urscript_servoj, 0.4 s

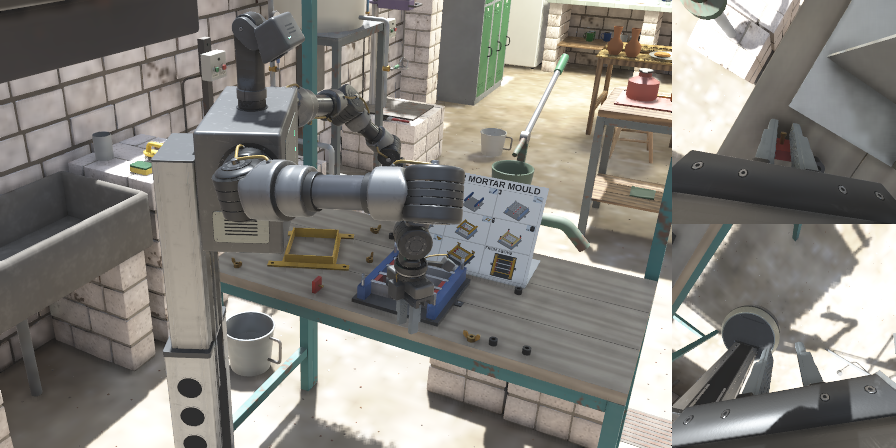R joints 103 27 -121 129 -63 -6 -25, 402 -200 1072, 0 0 -100, 53 -85 0, 32. L joints 69 66 -124 59 -23 17 -89, 451 680 882, 25 -3 -97, -13 -99 0, 18. Torso joints 916. Base. Camera 296 -1504 1933, -4 90 -43, 100 4 1
servoj([1.7984, 0.4707, -2.1073, 2.2464, -1.1046, -0.1036, -0.4377]) # right
rq_move(181) # right
servoj([1.2089, 1.1537, -2.1622, 1.0324, -0.4082, 0.2951, -1.5595]) # left
rq_move(213) # left
set_torso([0.916])
set_base([0.000, 0.000, 0.0000])

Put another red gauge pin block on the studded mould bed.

servoj([1.2093, 1.1535, -2.1622, 1.0316, -0.4089, 0.2962, -1.5597]) # left
rq_move(255) # left
